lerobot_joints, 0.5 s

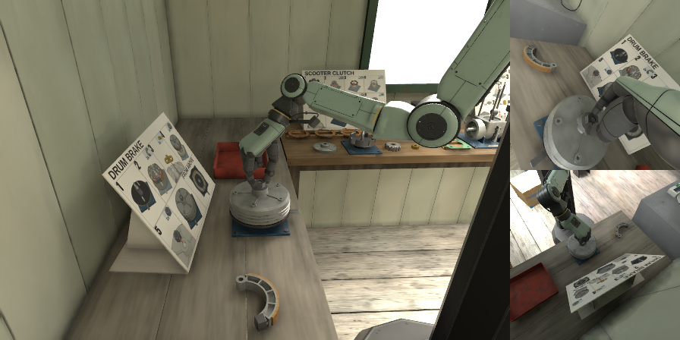R joints 52 13 86 33 -83 -64, 487 -327 134, 0 -1 -100, 97 23 0, 10, tips 20 36 148, 21 76 150, 8 55 76, -14 52 67. Torso joints 796. Camera 729 440 575, -25 -85 -45, -96 29 0
{"j1.pos": 51.9, "j2.pos": 13.3, "j3.pos": 86.4, "j4.pos": 33.0, "j5.pos": -83.2, "j6.pos": -64.2, "grip.pos": 9, "thumb_x.pos": 19.9, "thumb_y.pos": 36.3, "thumb_z.pos": 148.4, "index_x.pos": 20.7, "index_y.pos": 76.1, "index_z.pos": 150.0, "middle_x.pos": 8.4, "middle_y.pos": 54.5, "middle_z.pos": 75.9, "ring_x.pos": -13.7, "ring_y.pos": 52.1, "ring_z.pos": 67.0, "t1.pos": 795.8}

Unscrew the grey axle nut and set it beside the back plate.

{"j1.pos": 50.4, "j2.pos": 30.1, "j3.pos": 60.6, "j4.pos": 34.7, "j5.pos": -104.0, "j6.pos": -108.0, "grip.pos": 0, "thumb_x.pos": 21.3, "thumb_y.pos": 60.9, "thumb_z.pos": 140.5, "index_x.pos": 24.7, "index_y.pos": 51.5, "index_z.pos": 141.1, "middle_x.pos": 8.4, "middle_y.pos": 54.1, "middle_z.pos": 76.1, "ring_x.pos": -13.7, "ring_y.pos": 52.1, "ring_z.pos": 66.9, "t1.pos": 795.8}
